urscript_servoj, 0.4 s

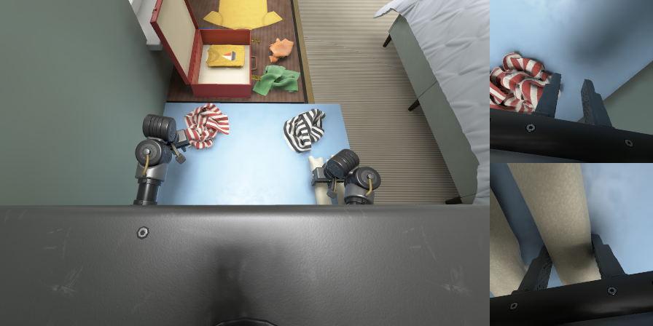R joints 0 -1 24 91 -60 -90 36, 373 -318 816, 1 0 -100, 1 100 0, 50. L joints 5 3 -4 104 -5 -100 28, 473 257 923, 17 6 -98, -33 94 0, 28. Torso joints 945. Base. Head 0 66. Camera 110 0 1618, 41 0 -91, 0 -100 0
servoj([-0.0051, -0.0113, 0.4198, 1.5915, -1.0478, -1.5783, 0.6344]) # right
rq_move(138) # right
servoj([0.0959, 0.0508, -0.0784, 1.8105, -0.0804, -1.7401, 0.4973]) # left
rq_move(189) # left
set_torso([0.945])
set_base([0.000, 0.000, 0.0000])
set_head([-0.0016, 1.1529])

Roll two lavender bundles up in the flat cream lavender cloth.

servoj([0.0173, -0.0838, 0.5174, 1.6477, -1.0854, -1.6612, 0.5716]) # right
rq_move(94) # right
servoj([0.2007, 0.0816, -0.2956, 1.6685, -0.0491, -1.6552, 0.6920]) # left
set_base([0.000, 0.000, 0.0001])
